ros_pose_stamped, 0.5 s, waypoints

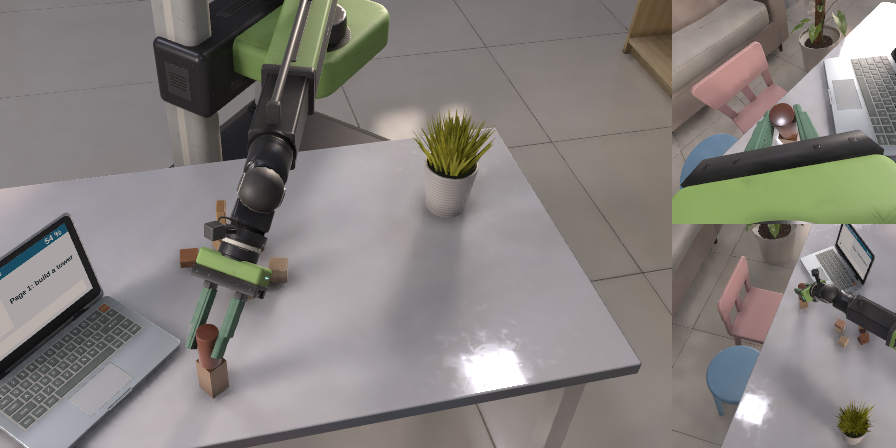R 366 -800 616, 10 -75 -65, -99 -14 0, 34. Camera 931 -1381 1622, -37 63 -68, 85 53 3
pose: {position: {x: 0.3659, y: -0.7998, z: 0.6157}, orientation: {x: 0.685, y: -0.596, z: 0.315, w: 0.277}}
gripper: {position: 0.0339}

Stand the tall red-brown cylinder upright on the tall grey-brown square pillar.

pose: {position: {x: 0.3661, y: -0.7996, z: 0.6148}, orientation: {x: 0.687, y: -0.598, z: 0.311, w: 0.270}}
gripper: {position: 0.0709}
